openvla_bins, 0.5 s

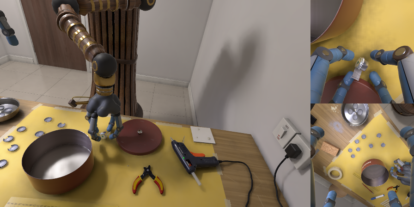R -502 -193 468, -13 80 58, 99 15 1, 195, tips 0 -110 179, 109 0 179, 0 109 179, -109 0 179. L -212 120 706, -14 89 43, -93 -27 25, 54, tips 0 37 179, 36 0 179, 0 -36 179, -36 0 179. Camera 559, 13 -81 -58

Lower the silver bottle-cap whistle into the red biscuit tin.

128 128 128 128 128 128 255 128 128 128 128 128 128 128 128 128 128 128 128 127 128 128 128 128 128 61 128 123 129 124 128 128 128 132 128 132 128 128
